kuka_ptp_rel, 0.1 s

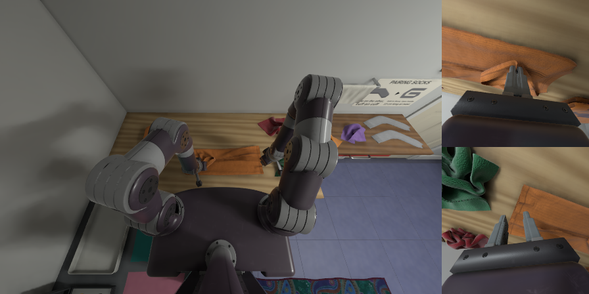R joints 13 44 14 133 -2 -22 -41, 351 -245 898, 21 -5 -98, -49 86 -14, 34. L joints -16 11 87 85 3 -26 14, 344 123 837, 39 -10 -92, 1 99 -10, 3. Torso joints 791. Base. Head 0 60. Camera 9 15 1651, 50 -1 -87, 0 -100 1

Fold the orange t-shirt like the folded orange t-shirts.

R: PTP_REL {A1 0.00, A2 -0.72, A3 0.70, A4 -0.26, A5 -0.03, A6 0.27, A7 0.02}
L: PTP_REL {A1 0.18, A2 -0.10, A3 -2.48, A4 1.13, A5 0.35, A6 1.43, A7 -0.60}
L: GRIP(0.0)
SET_torso({t1 -1.3})
